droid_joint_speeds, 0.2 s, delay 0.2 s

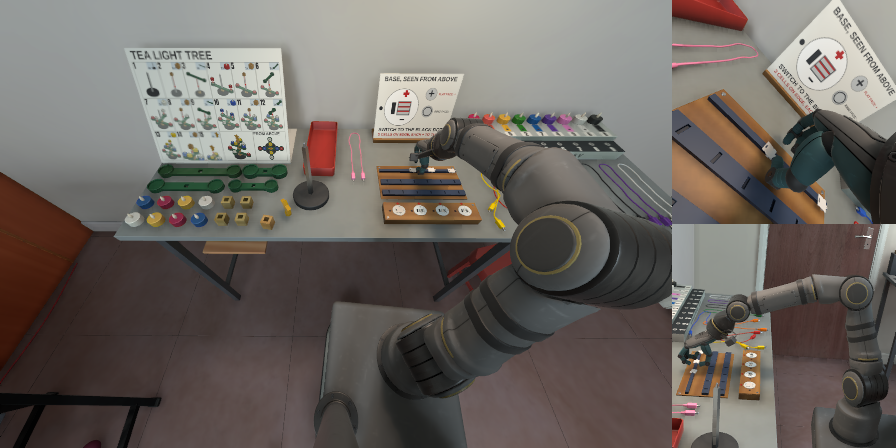R joints 60 15 60 103 -13 30 -2, 544 -26 25, 5 0 -100, 99 9 5, 11, tips 15 23 90, 15 57 91, 6 36 62. Torso joints 240. Base. Camera 11 165 479, 56 5 -83, 9 -100 0

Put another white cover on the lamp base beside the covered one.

[-0.38, -0.03, -0.32, 0.06, -0.36, -0.06, 0.61, 0.86, 0.000, 0.000, 0.000, 0.000, 0.000, 0.000, 0.000, 0.000, 0.000, 0.000, 0.000, 0.000, 0.00]
